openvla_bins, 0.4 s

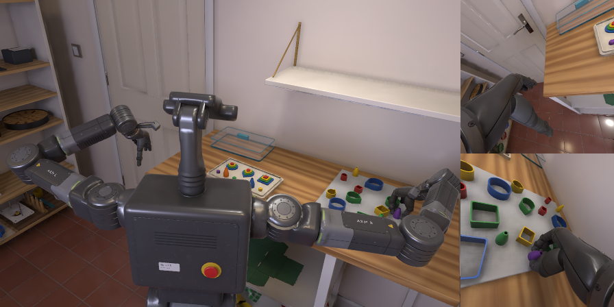R 599 214 1156, -3 87 49, -35 -47 81, 16, tips 15 30 124, 24 63 126, 6 61 125, -10 41 59, -21 40 53. L -333 7 1251, -3 87 49, -8 48 -87, 96, tips 15 12 123, 21 -106 124, 4 -106 125, -13 -107 122, -28 -104 102. Base. Camera 758, 2 -87 -49

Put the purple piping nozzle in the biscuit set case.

128 108 117 128 128 128 4 128 128 128 128 128 128 128 128 128 128 128 127 128 129 127 128 128 128 128 128 128 255 128 128 128 128 128 128 128 128 128 128 128 128 128 128 128 128 128 128
